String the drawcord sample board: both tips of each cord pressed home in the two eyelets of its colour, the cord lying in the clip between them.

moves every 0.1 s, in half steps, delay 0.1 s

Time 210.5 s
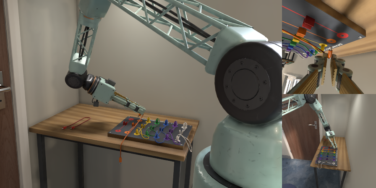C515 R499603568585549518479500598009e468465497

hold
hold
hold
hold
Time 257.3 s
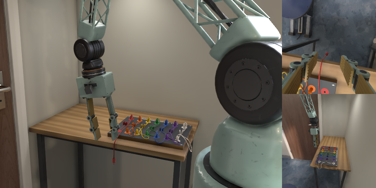C515 R466609506518598500407517532064e481417470

R513544486511500496500
R513556486513500495500
R516566485513500495500
R514572493510500498500
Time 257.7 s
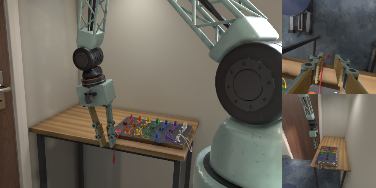C515 R469617504520598506407517534030e475422471

R516574503
R515564511
R512546512502500501492
R509524513
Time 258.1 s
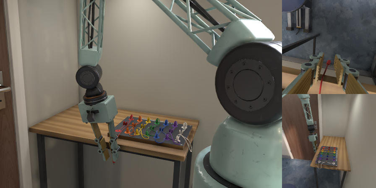C515 R472632504521597509408517534030e470434477

R505510509
hold
R499500502
hold
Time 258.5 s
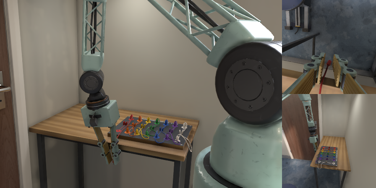C515 R473635505521597510408517535022e470437480

hold
hold
R500500500500500500478
hold
hold
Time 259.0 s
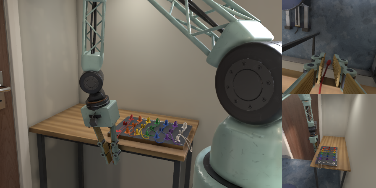C515 R473635506521597510408516534022e470437480

hold
hold
hold
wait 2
R497494492
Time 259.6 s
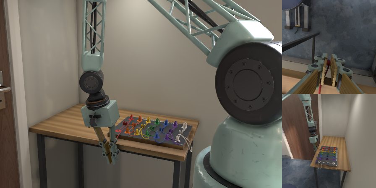C515 R473635506521597510408516534009e470437480

R493484481
R484464467498498499500
R476448456494498499500
R470432456490498502500
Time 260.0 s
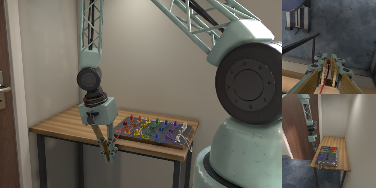C515 R471630501521597510407516534009e469433476

R466424458488500503500
R465414465486500502500
R467408472486500502500
R472406483486500502500
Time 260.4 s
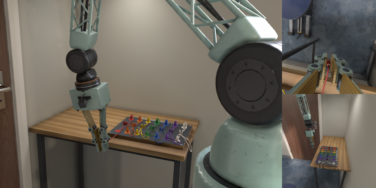C515 R464614493519598505407517532009e472420465

R483408494485500504500
R490430502488502503500
R495458502488502503500
R496502500
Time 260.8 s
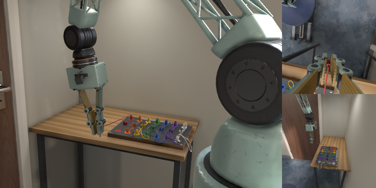C515 R460597492517599497406517531009e480407457

R496540498
R497564497
R498570499
R503556503
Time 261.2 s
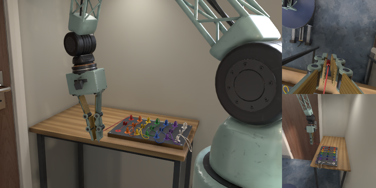C515 R460603492517598494407518531009e478412462

R503540508
R507516514
R510498522
R522476525502510501500
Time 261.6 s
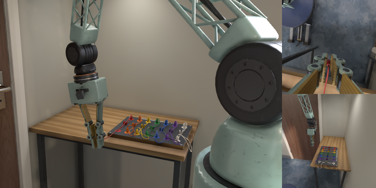C515 R461612494517598495406517531009e475419467

R534460526502520501500
R552442526504534502500
R568432524504546500500
R578428522507554499500
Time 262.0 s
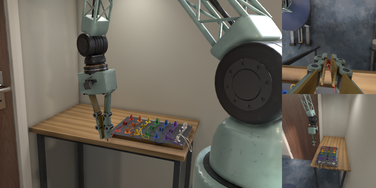C515 R467605498515599494411516543009e484413467

R578430522505558498500
R565454521505562498500
R553484519506568496500
R532520521509572495500
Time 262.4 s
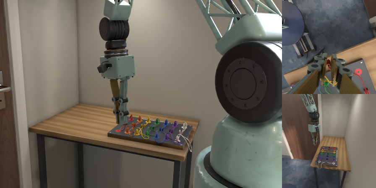C515 R482591503510599493436511576009e501401465

R513542524510574493500
R487544538511566494500
R465532554513552495500
R453516569513538495500
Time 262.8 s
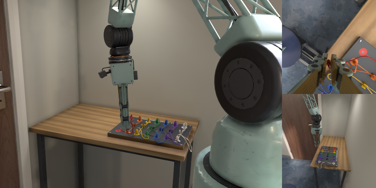C515 R486598508510599494482508598009e502406472

R451508579512528497500
R466506581510516498500
R486504575507508499500
R499506561
